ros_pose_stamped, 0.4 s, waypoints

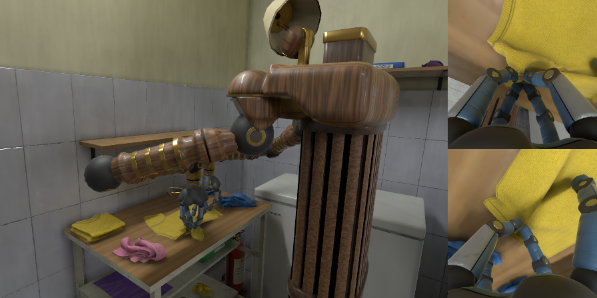R 562 -155 32, 1 0 -100, 100 0 1, 0, tips 0 -14 181, 116 0 177, 0 6 180, -116 0 177. L 456 81 52, 1 0 -100, 97 -22 1, 4, tips 0 12 178, 15 0 179, -2 -11 180, -14 -2 178. Base. Camera -290 898 592, 57 -80 -17, -81 -59 3
right_pose: {position: {x: 0.5615, y: -0.1547, z: 0.0315}, orientation: {x: 0.708, y: 0.706, z: 0.002, w: 0.002}}
right_gripper: {position: 0.0000}
right_thumb: {thumb_x: 0.0000, thumb_y: -0.0136, thumb_z: 0.1809}
right_index: {index_x: 0.1159, index_y: 0.0000, index_z: 0.1765}
right_middle: {middle_x: 0.0004, middle_y: 0.0059, middle_z: 0.1801}
right_ring: {ring_x: -0.1158, ring_y: 0.0002, ring_z: 0.1770}
left_pose: {position: {x: 0.4555, y: 0.0811, z: 0.0523}, orientation: {x: 0.782, y: 0.623, z: 0.002, w: 0.002}}
left_gripper: {position: 0.0041}
left_thumb: {thumb_x: 0.0000, thumb_y: 0.0123, thumb_z: 0.1779}
left_index: {index_x: 0.0148, index_y: -0.0005, index_z: 0.1787}
left_middle: {middle_x: -0.0024, middle_y: -0.0114, middle_z: 0.1801}
left_ring: {ring_x: -0.0137, ring_y: -0.0016, ring_z: 0.1781}
base: {forward: 0.0000, left: 0.0000, turn_left: 0.000}

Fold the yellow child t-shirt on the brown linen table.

right_pose: {position: {x: 0.5684, y: -0.1543, z: 0.0307}, orientation: {x: 0.706, y: 0.708, z: 0.001, w: 0.000}}
right_thumb: {thumb_x: 0.0000, thumb_y: -0.0017, thumb_z: 0.1740}
right_index: {index_x: 0.1155, index_y: 0.0001, index_z: 0.1767}
right_middle: {middle_x: 0.0005, middle_y: -0.0065, middle_z: 0.1726}
right_ring: {ring_x: -0.1160, ring_y: 0.0002, ring_z: 0.1763}
left_pose: {position: {x: 0.4555, y: 0.0814, z: 0.0525}, orientation: {x: 0.782, y: 0.623, z: 0.002, w: 0.002}}
left_gripper: {position: 0.0000}
left_thumb: {thumb_x: 0.0000, thumb_y: 0.0063, thumb_z: 0.1745}
left_index: {index_x: 0.0037, index_y: -0.0001, index_z: 0.1725}
left_middle: {middle_x: 0.0002, middle_y: 0.0020, middle_z: 0.1724}
left_ring: {ring_x: -0.0043, ring_y: -0.0003, ring_z: 0.1729}
base: {forward: 0.0001, left: -0.0001, turn_left: 0.000}
